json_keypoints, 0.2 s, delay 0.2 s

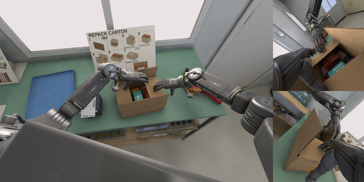R 524 -21 931, -1 19 -98, -8 98 19, 81, tips 13 -11 103, 18 89 104, 4 94 104, -11 90 102, -24 88 86. L 500 132 965, 10 -17 -98, -50 84 -20, 81, tips 12 29 91, 17 -105 94, 3 -106 95, -11 -106 92, -25 -102 74. Base. Head 16 59. Camera 117 21 1572, 50 14 -86, 28 -96 0
{"right": {"points": [525.7, -43.6, 1048.9, 528.2, -70.0, 921.5, 519.9, 28.4, 940.7], "thumb": [12.6, -10.7, 103.2], "index": [18.4, 89.4, 103.7], "middle": [4.1, 94.0, 104.1], "ring": [-10.7, 90.1, 102.2], "little": [-23.8, 87.5, 86.0]}, "left": {"points": [488.6, 152.6, 1083.0, 475.3, 174.7, 955.5, 525.4, 89.8, 975.2], "thumb": [12.4, 28.9, 91.3], "index": [17.3, -104.7, 94.2], "middle": [3.3, -105.9, 94.9], "ring": [-10.7, -106.2, 91.7], "little": [-24.7, -101.5, 74.3]}, "base": [0.0, 0.0, 0.000], "head": [0.282, 1.026]}

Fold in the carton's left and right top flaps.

{"right": {"points": [534.6, -72.1, 1105.3, 538.0, -102.2, 978.8, 528.2, -3.4, 995.0], "thumb": [12.2, -10.3, 102.8], "index": [17.8, 89.1, 104.2], "middle": [2.7, 87.2, 106.2], "ring": [-10.1, 90.4, 101.8], "little": [-23.5, 87.4, 86.5]}, "left": {"points": [506.8, 121.6, 1032.3, 482.6, 162.5, 911.2, 533.7, 75.9, 913.5], "thumb": [12.4, 24.9, 94.3], "middle": [3.3, -105.9, 94.8], "ring": [-10.7, -106.4, 91.6], "little": [-24.8, -101.6, 74.3]}}
